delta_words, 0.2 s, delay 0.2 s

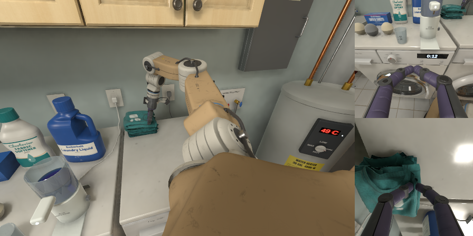R -150 408 633, -23 97 2, 19 7 -98, 1, tips 0 -8 148, 0 10 149. L -312 439 -39, -32 41 85, 93 0 36, 0, tips 0 7 145, 0 -7 146. Base. Head -75 32. Camera 500, 0 52 85, 100 0 0

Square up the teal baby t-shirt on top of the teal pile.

R right 3 up 2 close 1t500516493i500479490 L right 0t500497499i500503498 B500500500
